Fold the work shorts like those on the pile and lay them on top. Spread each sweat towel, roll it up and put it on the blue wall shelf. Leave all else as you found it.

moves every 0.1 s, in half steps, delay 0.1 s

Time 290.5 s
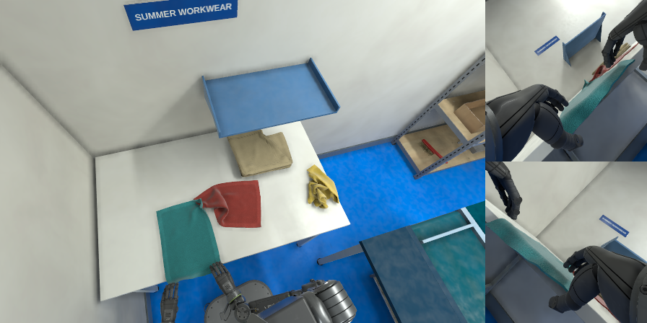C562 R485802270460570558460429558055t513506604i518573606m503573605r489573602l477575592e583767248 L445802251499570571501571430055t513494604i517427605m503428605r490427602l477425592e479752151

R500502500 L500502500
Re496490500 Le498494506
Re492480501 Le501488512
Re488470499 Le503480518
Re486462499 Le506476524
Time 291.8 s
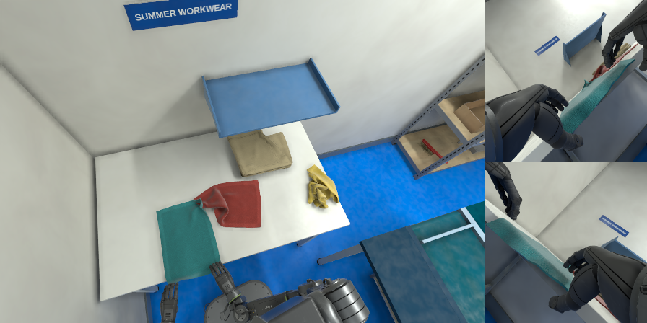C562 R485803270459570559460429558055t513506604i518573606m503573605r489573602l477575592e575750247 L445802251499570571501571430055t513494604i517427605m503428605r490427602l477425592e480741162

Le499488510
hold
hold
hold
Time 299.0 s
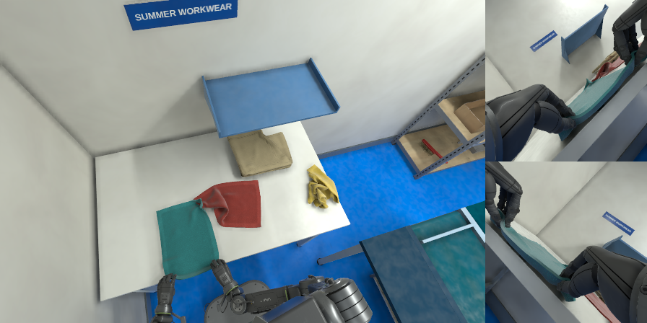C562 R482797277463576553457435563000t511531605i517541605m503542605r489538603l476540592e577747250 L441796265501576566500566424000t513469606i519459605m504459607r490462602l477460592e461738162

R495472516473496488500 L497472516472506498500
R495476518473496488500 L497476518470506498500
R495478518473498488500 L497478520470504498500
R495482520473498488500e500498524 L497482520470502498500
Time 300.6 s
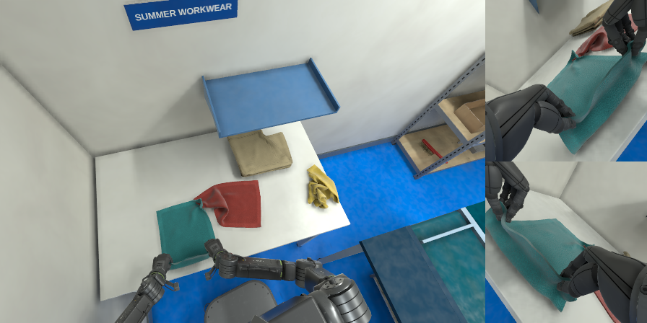C562 R478791292488599496450498586000t511531605i517542605m503542605r489538603l476540592e570745266 L437791279506600503507503400000t513469606i519459605m504459607r490462602l477460592e408712196

R494526529473506488500 L496524526470494498500
R496524524477504490500 L498524522474494498500
R497518518481502491500 L499518516480496497500
R499510510 L501510510488498499500
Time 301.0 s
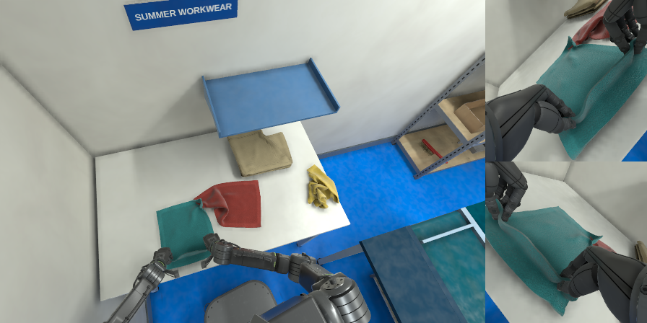C562 R476795296495598481452514587000t511531605i517542605m503542605r489538603l476540592e565743270 L436795283509599487510486401000t513469606i519459605m504459607r490462602l477460592e409713205

L500504504
hold
hold
hold
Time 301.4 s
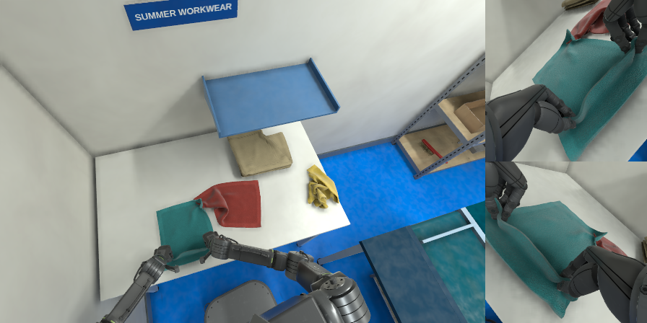C562 R476796297496597478453518586000t511531605i517542605m503542605r489538603l476540592e564743270 L436796284509598483511482402000t513469606i519459605m504459607r490462602l477460592e410713207

R498502506502502500500t503514495i500492497m500497499r500503500l499502500 L502500506t501483494i498505498m500504497r499497501l499498500
R497502510t502501499i501505501m500508501r499510501l498510501 L501502510502498502500t500498498i499493501m499492500r499491501l497491502e501498512
R497502510504502500500t501486500i501522502m500521501r500525501l499523501 L501502512504498502500t500514499i499478501m500481500r498477502l498477501e503500510
R497502510504502502500t501481500i500523501m501524500r499527500l501524500 L501500510506498502500t500521499i500475500m500475499r500474500l500476500
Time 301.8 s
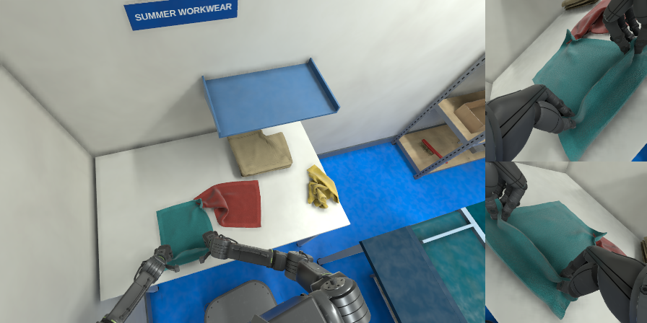C562 R476796298496598479453517587002t512530605i518543606m503546606r488545603l475546593e563743270 L435796285509598484511483402000t512469605i518456606m503455606r489456603l474454593e410713208

R499502508504502502500t501481499i499522498r501518499 L501500508t500520500i499480499m501480499r500482499
R499502508506502502500t500490499i499511497r501508498l501509499 L501500508504498502500t500511500i499489499m500490499r502491499l501492499
R499502508l501505499 L501502508504498502500t500503500r501496499l502495499
R499502508506500502500 L501502510504498502500i500499500
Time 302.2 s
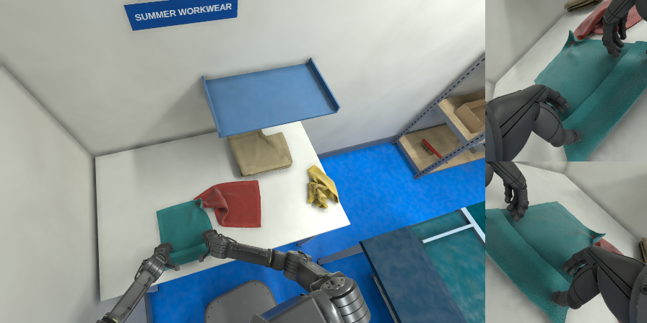C562 R475797300496598481454515588043t513511604i517567605m504567605r489567602l476568592e562743270 L435797287508599487512486402044t512489605i517433606m503433605r489433602l475433593e410714208

R499500508 L501500510506500502500
R499500508504502502500 L501500510506500502500
R499500508504502500500 L501500508
R499500508506502500500 L501500508504498502500
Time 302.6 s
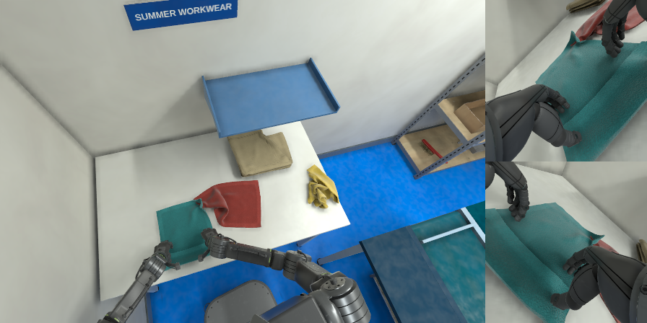C562 R474797301495599484455512588045t513510604i517568605m504568605r489568602l477570592e561743270 L435797289508599490513489401044t513489605i518432606m503432605r489432602l477430592e411714209

R499500508 L501500508504498502500
R498500506506502502500 L501500508504498502500
R498500506 L500500506504498502500
R500500502504500502500e500498506 L502500504504498502500
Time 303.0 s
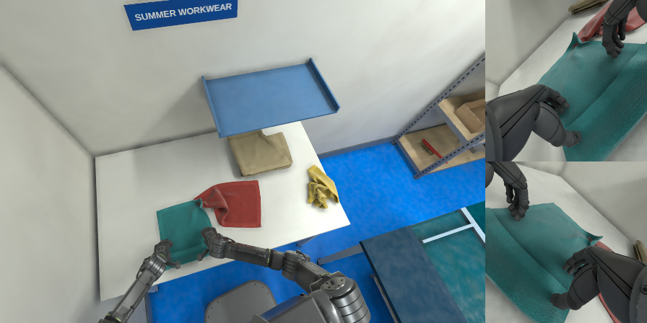C562 R474798303495599487456510589045t513510604i517568605m504568605r489568602l477570592e560743270 L434797291507599492514491401044t513489605i518432606m503432605r489432602l477430592e412715209

R502500500504500502500
hold
hold
hold
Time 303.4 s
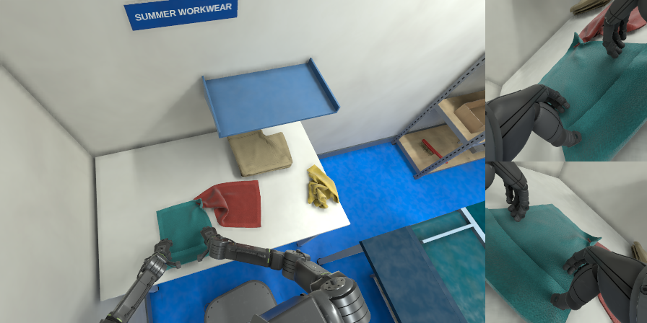C562 R473798303494599489456507589045t513510604i517568605m504568605r489568602l477570592e561742271 L434798291507600493514492401044t513489605i518432606m503432605r489432602l477430592e412716209

R502498500
hold
R502496500498500498500t500496501i500504500m500505500r500505500l500504500 L502496498t500505500i500496500m500495500r500496500l500496500
R502494498494500498500 L502492498496502498500
R502490496490500495500t500497500 L504488498492504497500
R499486492485498493500 L506486496486506495500l500499500
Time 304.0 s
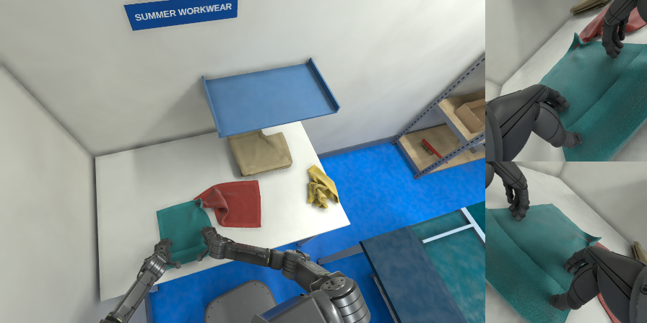C562 R473797303495599487456509589052t512507605i517571605m504572605r489572602l477574592e560742271 L434797291507599492514491401052t512493605i518429606m503428605r489428602l477426592e412715209

R501486484483498491500 L511488489481506493500
R500488476483496493500 L515490483481506493500
R502492466487498493500 L520492472484504495500
R503496456 L523494462
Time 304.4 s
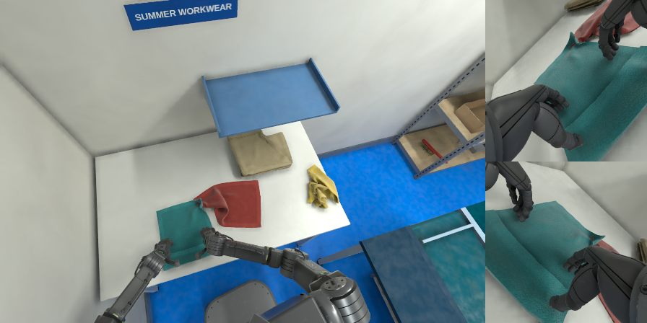C562 R473795300500598478455519587053t512507604i517572605m504572605r489573602l477574592e558742272 L436795289510598483510482402053t512494605i518428606m503428605r489428602l477426592e410712211

R507500451 L525498456
R509504453502500502500 L525502456500502500500
R507512463506500504500 L521510462506500500500
R508518475513500507500 L514516473514500501500
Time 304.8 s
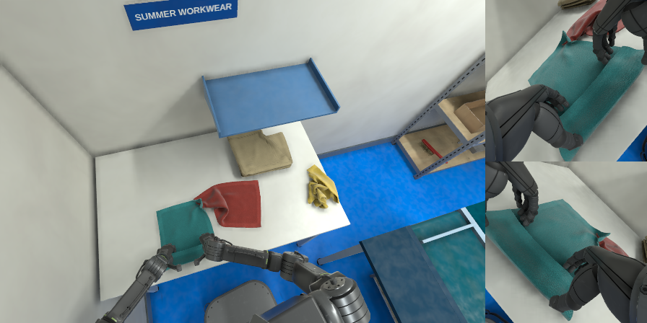C562 R474796293501597477455521587053t512506604i517572605m504572605r489573602l477574592e560743268 L440795282511597480509479403053t512494605i518428606m503428605r489428602l477426592e410713207

R507520485517500509500 L509520481520500503500
R505518490519500511500 L505520488522500502500
R503516492519500511500 L503516492522500502500
R504514494519500511500m500499500 L504514494522500502500i500500499
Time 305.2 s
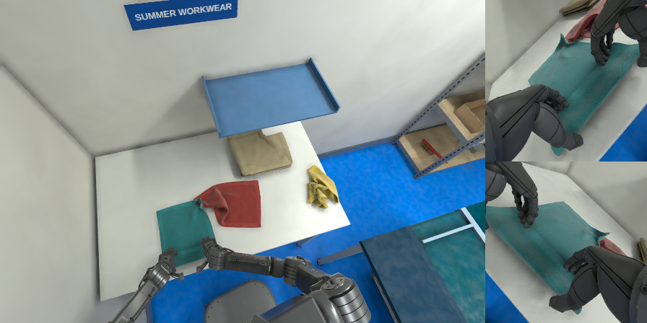C562 R474798291496599486455510589053t512506604i517572605m504573605r489573602l477574592e563745265 L441798280510599491509490401053t512494605i518428606m503427605r489428602l477426592e411715201

R504512494517498509500i501500500r500499501 L502510494520500503500m500501500
R504510496515498509500 L502508494518500501500
R504508496510500505500 L502506496
Rm499499501r501500500 L502504498506500500500m501501500
